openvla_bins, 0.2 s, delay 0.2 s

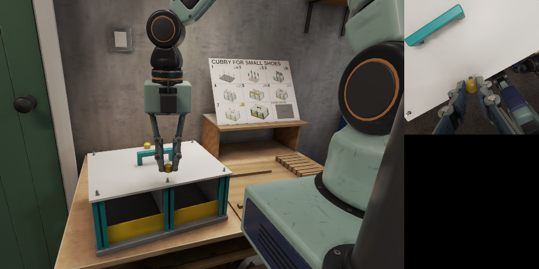R -79 63 557, -4 94 33, 99 -2 17, 18. Base. Camera 453, 4 -94 -33

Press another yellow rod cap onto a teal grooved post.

127 135 130 127 128 129 0 128 128 128
